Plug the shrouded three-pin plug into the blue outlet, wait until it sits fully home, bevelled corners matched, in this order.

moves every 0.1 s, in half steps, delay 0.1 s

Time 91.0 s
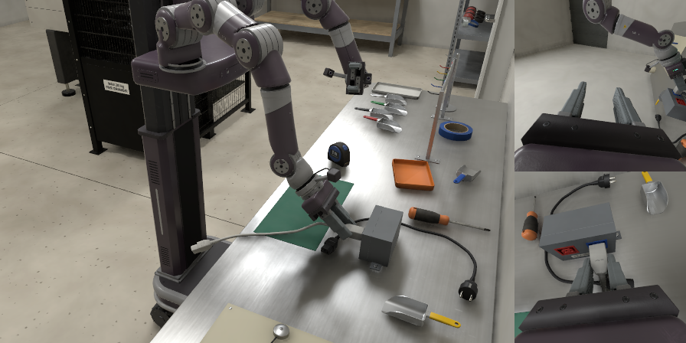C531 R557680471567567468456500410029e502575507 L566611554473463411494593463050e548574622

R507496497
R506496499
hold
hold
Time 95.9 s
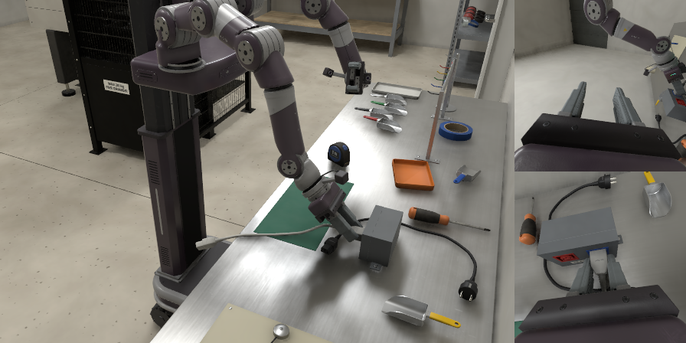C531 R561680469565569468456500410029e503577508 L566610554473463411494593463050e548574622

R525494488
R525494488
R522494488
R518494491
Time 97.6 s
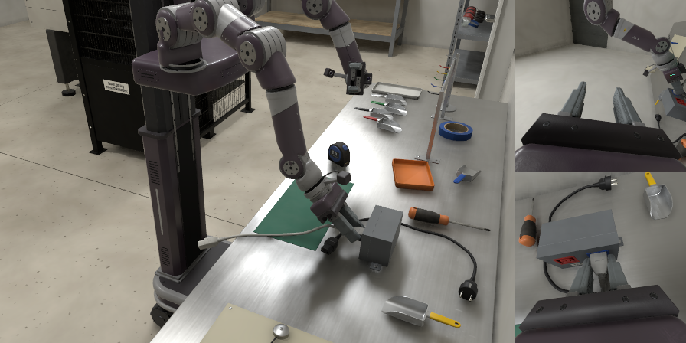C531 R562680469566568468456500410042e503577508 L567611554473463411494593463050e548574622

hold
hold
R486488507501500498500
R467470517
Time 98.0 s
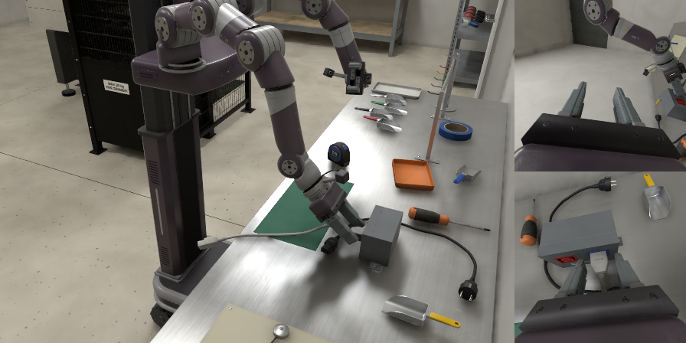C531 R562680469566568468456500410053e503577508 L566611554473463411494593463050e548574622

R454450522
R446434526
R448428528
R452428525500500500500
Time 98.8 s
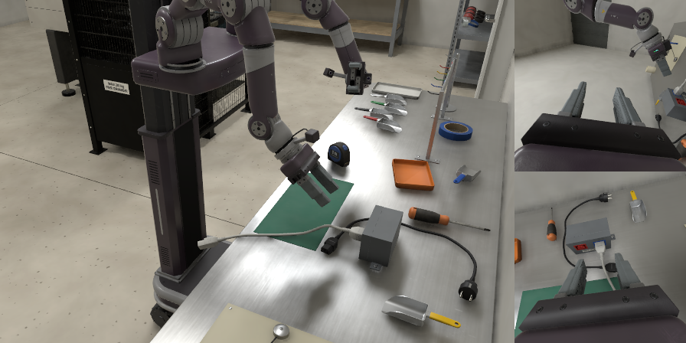C531 R544657477567567467456500410053e494551510 L566611554473463411494593463050e548574622

hold
hold
hold
hold
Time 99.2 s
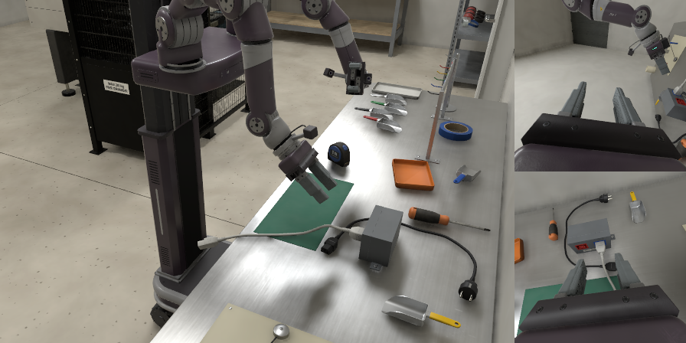C531 R544656478567567468456501410053e493549510 L566611554473463411494593463050e548574622

hold
hold
hold
hold
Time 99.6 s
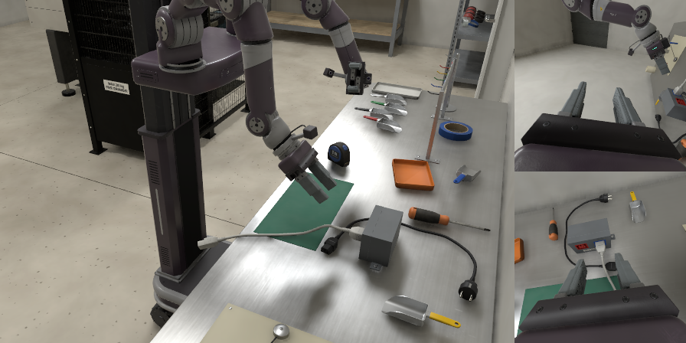C531 R544656478567567468456501410053e493549510 L566611554473463411494593463050e548574622

hold
hold
hold
hold
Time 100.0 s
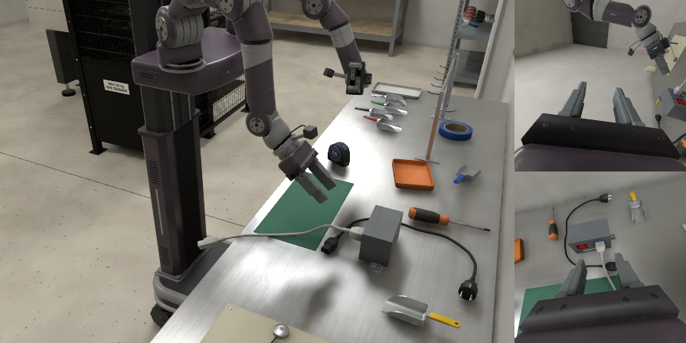C531 R544656478567567468456501410053e493549510 L566611554473463411494593463050e548574622

hold
hold
hold
hold
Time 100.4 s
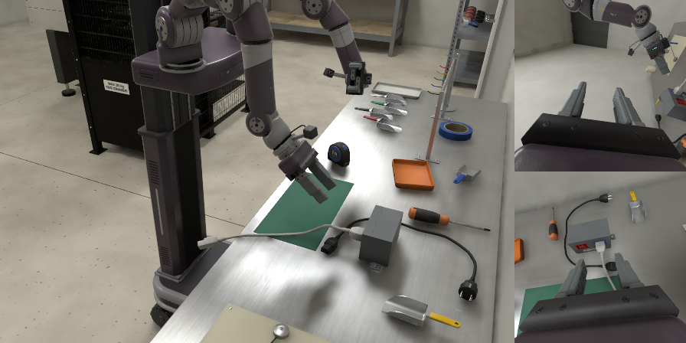C531 R544656478567567468456501410053e493549510 L566611554473463411494593463050e548574622

hold
hold
hold
hold
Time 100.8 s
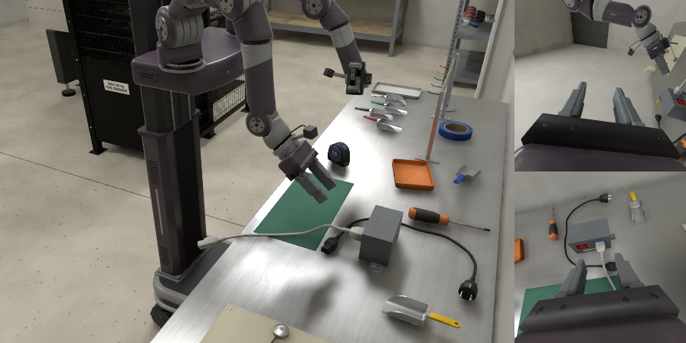C531 R544656478567567468456501410053e493549510 L566611554473463411494593463050e548574622

done
